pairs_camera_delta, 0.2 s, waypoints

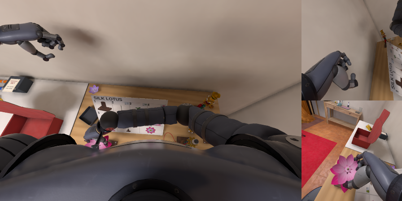R -265 215 560, -2 71 70, -99 -11 8, 46, tips 16 5 125, 15 87 125, 6 43 71, -10 40 63, -21 39 57. L -346 -178 421, 31 25 92, -81 58 12, 17, tips 17 -25 107, 17 -69 108, 6 -44 75, -10 -40 66, -21 -39 59. Base. Head 0 66. Camera 806, 0 -41 -91

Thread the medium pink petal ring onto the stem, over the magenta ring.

R: position x=+1 y=+4 z=+12 rotation rx=+0.0 ry=+0.1 rz=+0.0 grip=-4 thumb thumb_x=-1 thumb_y=+2 thumb_z=+0 index index_x=+0 index_y=-3 index_z=+0 middle middle_x=+0 middle_y=+0 middle_z=+1 ring ring_x=+0 ring_y=+0 ring_z=+0 little little_x=+1 little_y=+0 little_z=+1 | L: position x=+0 y=+0 z=+0 rotation rx=+0.0 ry=+0.0 rz=+0.1 thumb thumb_x=+0 thumb_y=+0 thumb_z=+0 index index_x=+0 index_y=+0 index_z=+0 middle middle_x=+0 middle_y=+0 middle_z=+0 ring ring_x=+0 ring_y=+0 ring_z=-1 little little_x=+0 little_y=+0 little_z=+0 | base forward=+0 left=+0 turn_left=+0.0 | head pan=+0.1 tilt=+0.0
